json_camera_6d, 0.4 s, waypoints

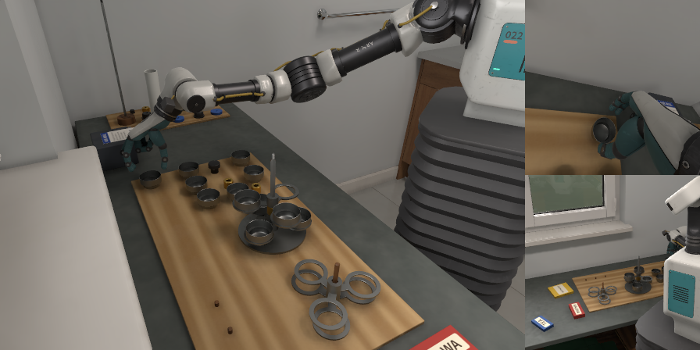R -295 -26 943, 2 93 37, -100 4 -5, 66, tips 15 7 124, 24 87 126, 6 87 125, -10 40 66, -21 39 59. Base. Camera 1320, 0 -85 -52
{"arm": {"position": [-0.295, -0.026, 0.943], "rotation": [0.058, 0.365, -0.929, -0.998, 0.037, -0.047], "gripper": 0.066, "thumb": [0.015, 0.007, 0.124], "index": [0.024, 0.087, 0.126], "middle": [0.006, 0.087, 0.125], "ring": [-0.010, 0.040, 0.066], "little": [-0.021, 0.039, 0.059]}, "base": [0.000, 0.000, 0.000]}

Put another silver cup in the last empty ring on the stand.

{"arm": {"position": [-0.295, 0.001, 0.959], "rotation": [0.051, 0.367, -0.929, -0.999, 0.025, -0.045], "gripper": 0.066, "thumb": [0.015, 0.006, 0.124], "index": [0.024, 0.088, 0.126], "middle": [0.006, 0.087, 0.125], "ring": [-0.010, 0.041, 0.065], "little": [-0.021, 0.039, 0.060]}, "base": [0.000, 0.000, 0.000]}
